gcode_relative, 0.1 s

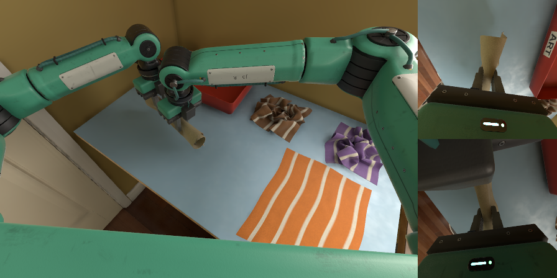R 516 116 100, 7 7 -99, 72 -69 0, 19. L 585 187 99, -8 -8 -99, 72 -69 -1, 18. Base. Head 4 54. Camera 129 7 573, 58 4 -81, 7 -100 0

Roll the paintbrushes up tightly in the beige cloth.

T1 G91 G1 X1.0 Y9.9 Z0.3 A0.0 B0.1 C0.3 S16.6
T2 G91 G1 X1.7 Y11.5 Z0.5 A0.0 B0.0 C0.0 S16.3
